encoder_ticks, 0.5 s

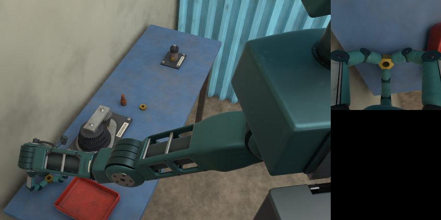R joints -69 45 37 -36 -61 -116, 334 510 6, 0 1 -100, -96 -29 0, 19, tips 0 -18 135, 16 9 135, -16 9 136. Torso joints 725. Base. Camera -211 240 897, 67 -12 -74, -14 -99 3
1261,2563,2474,1641,1357,732,19,0,-18,135,16,9,135,-16,9,136,725,0,0,2048

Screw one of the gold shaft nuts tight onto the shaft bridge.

1339,2480,2840,1732,1160,499,5,0,-11,131,5,3,128,-5,3,128,725,0,0,2048
